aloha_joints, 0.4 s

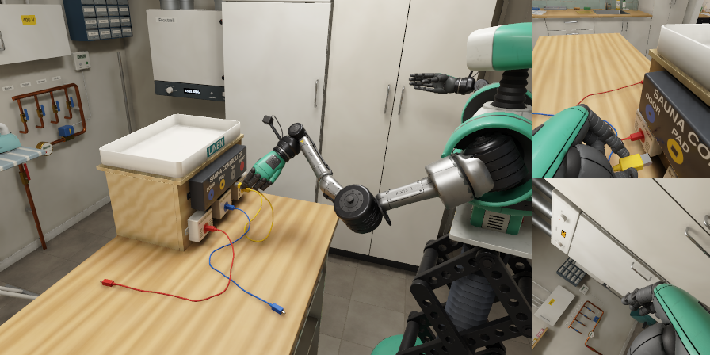R joints -38 29 83 132 -85 46 -110, 311 -506 1282, 85 53 -2, 53 -85 -2, 96, tips 15 -12 123, 21 106 124, 4 106 125, -13 107 122, -28 104 102. L joints 57 19 -47 79 -5 -110 135, 635 232 1042, 62 12 -78, 18 -98 -1, 5, tips 17 -31 124, 16 -57 126, 7 -45 62, -10 -43 56, -22 -42 51. Torso joints 328. Base. Camera 66 1062 1540, 46 -78 -43, -86 -52 1
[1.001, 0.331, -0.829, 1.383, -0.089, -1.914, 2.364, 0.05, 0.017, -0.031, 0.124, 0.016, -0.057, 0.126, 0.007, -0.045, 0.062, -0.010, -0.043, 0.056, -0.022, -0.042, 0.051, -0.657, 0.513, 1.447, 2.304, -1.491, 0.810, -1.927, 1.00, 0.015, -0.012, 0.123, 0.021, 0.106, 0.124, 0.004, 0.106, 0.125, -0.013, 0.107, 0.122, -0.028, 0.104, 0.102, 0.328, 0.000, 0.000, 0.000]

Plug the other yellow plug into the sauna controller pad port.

[1.063, 0.269, -0.830, 1.197, -0.105, -1.833, 2.356, 0.00, 0.019, -0.051, 0.117, 0.020, -0.038, 0.117, 0.007, -0.045, 0.062, -0.010, -0.043, 0.056, -0.022, -0.042, 0.051, -0.657, 0.513, 1.448, 2.304, -1.490, 0.810, -1.927, 1.00, 0.015, -0.012, 0.123, 0.021, 0.106, 0.124, 0.004, 0.106, 0.125, -0.013, 0.107, 0.122, -0.028, 0.104, 0.102, 0.328, 0.000, 0.000, 0.000]
